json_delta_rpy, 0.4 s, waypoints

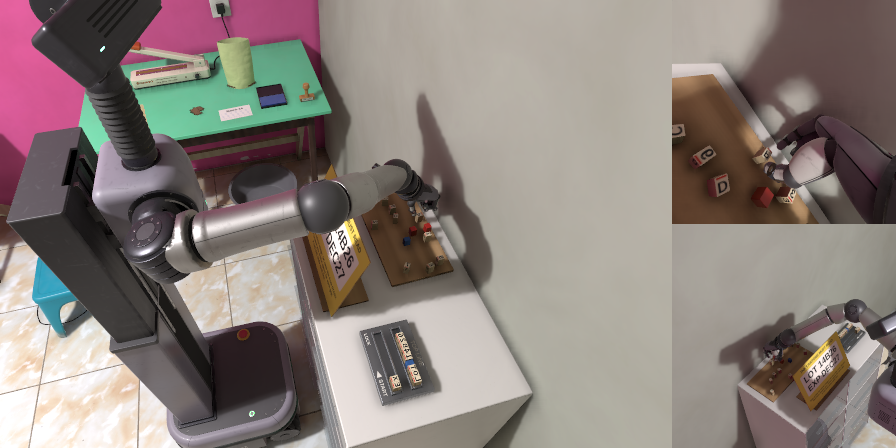R 635 15 56, 0 0 -100, 98 19 0, 12, tips 13 22 104, 13 57 105, 5 36 62, -8 34 55. Base. Camera 264 -672 899, 14 63 -76, 97 -23 -2

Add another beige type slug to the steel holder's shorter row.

{"arm": {"position": {"x": 3.7, "y": 5.5, "z": -15.8}, "rotation": {"roll": 0.1, "pitch": 0.0, "yaw": -0.5}, "thumb": {"thumb_x": 0.1, "thumb_y": -0.2, "thumb_z": 0.0}, "index": {"index_x": -0.1, "index_y": -0.2, "index_z": -0.1}, "middle": {"middle_x": 0.0, "middle_y": 0.1, "middle_z": -0.2}, "ring": {"ring_x": 0.0, "ring_y": 0.0, "ring_z": -0.1}}, "base": {"forward": -0.2, "left": 0.0, "turn_left": 0.0}}
